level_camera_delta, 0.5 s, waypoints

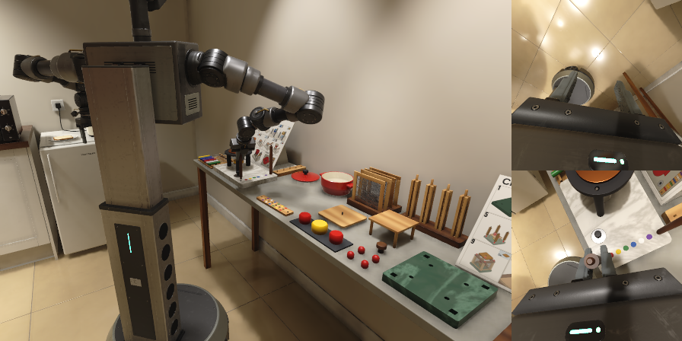R -77 444 1443, -16 82 54, 96 0 29, 15. L -870 394 1608, 0 100 0, 51 0 86, 68. Base. Camera 587, 0 33 94, 100 0 0

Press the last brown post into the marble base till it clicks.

R500517500499500500485 L500500500 B500500500
